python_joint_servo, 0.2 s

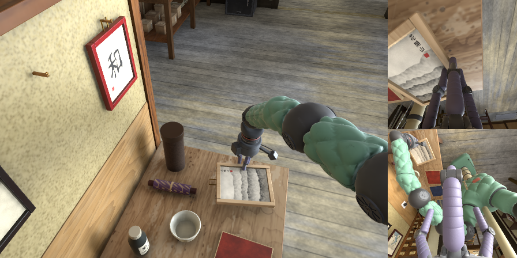R joints -42 28 -13 93 -15 86 45, 416 54 683, 0 0 -100, 0 -100 0, 102. L joints 12 78 14 41 -31 45 85, 673 243 70, 2 4 -100, 97 -25 1, 22. Torso joints 452. Camera 63 535 909, 70 -12 -70, -19 -98 -2
right.servo_j([-0.738, 0.488, -0.225, 1.623, -0.259, 1.498, 0.789])
right.gripper.move(0.102)
left.servo_j([0.207, 1.358, 0.247, 0.716, -0.541, 0.790, 1.483])
left.gripper.move(0.022)
torso.move(0.452)

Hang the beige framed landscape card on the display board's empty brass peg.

right.servo_j([-0.739, 0.488, -0.225, 1.623, -0.259, 1.498, 0.789])
left.servo_j([0.180, 1.103, 0.373, 0.921, -0.814, 0.739, 1.719])
left.gripper.move(0.000)
